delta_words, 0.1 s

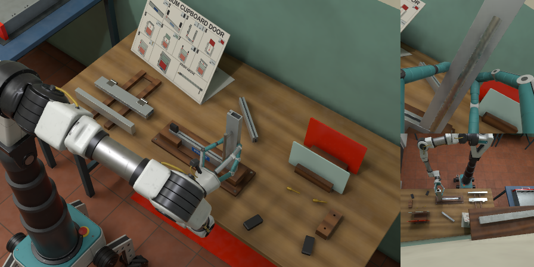R 106 1381 1022, 57 0 82, 82 2 -57, 32, tips 0 -36 199, 8 15 194, 1 15 192. Base. Camera 1569, 0 79 61, 100 0 0

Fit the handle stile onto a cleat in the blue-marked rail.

R down 1 tipaway 0 open 41t500477499i532508506m466504508 B500500500
